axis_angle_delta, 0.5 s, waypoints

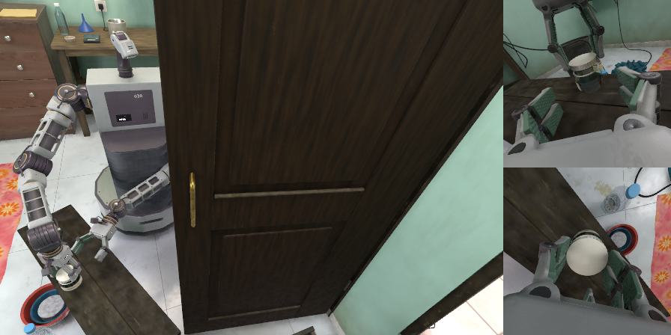R 707 -330 490, 0 0 -100, -50 -87 0, 66. L 630 -268 458, 77 -59 -23, -61 -79 -1, 100. Camera 1437 15 1562, -68 36 -64, 37 92 12

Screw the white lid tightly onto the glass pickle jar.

right position: 0.0 0.0 -1.1; rotation: 0.53 -0.80 -0.28 0.2; gripper: 5.2
left position: -0.1 0.0 0.0; rotation: 0.35 0.13 0.93 0.3
